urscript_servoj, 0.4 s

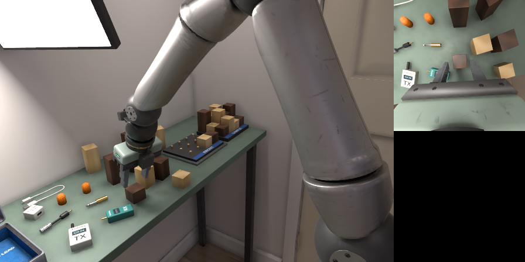R joints 0 19 -3 116 -3 24 9, 561 -38 71, 37 -6 -93, -16 -99 0, 52. Torso joints 365. Base. Camera 19 384 462, 57 -73 -37, -80 -60 -5
servoj([0.0082, 0.3237, -0.0539, 2.0245, -0.0576, 0.4133, 0.1556])
rq_move(135)
set_torso([0.365])
set_base([0.000, 0.000, 0.0000])

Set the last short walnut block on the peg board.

servoj([0.0121, 0.3926, -0.0538, 2.0276, -0.0555, 0.3412, 0.1550])
